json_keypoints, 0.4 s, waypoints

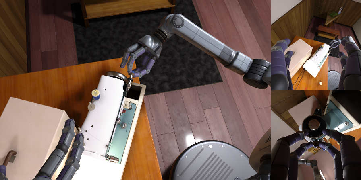R 687 93 266, 0 95 -33, -50 -28 -82, 39, tips 22 -29 176, 22 29 176, -22 17 173, -22 -17 173. L 520 540 717, 73 -44 -53, -42 -89 16, 151, tips 22 88 176, 22 -88 176, -22 -88 176, -22 88 176. Camera 301 485 1254, 28 -31 -91, -72 -69 2
{"right": {"points": [686.4, -20.2, 305.2, 701.2, 101.5, 290.1, 672.1, 85.0, 242.0], "thumb": [22.1, -28.8, 176.0], "index": [22.1, 29.1, 176.0], "middle": [-22.1, 17.2, 173.4], "ring": [-22.1, -17.4, 173.4]}, "left": {"points": [432.7, 592.7, 779.9, 483.8, 463.5, 730.7, 556.2, 616.3, 702.9], "thumb": [22.1, 87.6, 175.9], "index": [22.1, -87.7, 175.8], "middle": [-22.1, -87.7, 175.8], "ring": [-22.1, 87.7, 175.8]}}

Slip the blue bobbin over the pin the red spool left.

{"right": {"points": [673.9, -18.4, 313.6, 699.3, 100.5, 291.8, 670.4, 83.4, 243.6], "index": [22.1, 29.6, 176.0], "middle": [-22.1, 5.4, 168.6], "ring": [-22.1, -5.8, 168.6]}, "left": {"points": [432.8, 592.4, 780.0, 483.9, 463.2, 730.7, 556.3, 616.0, 703.0]}}
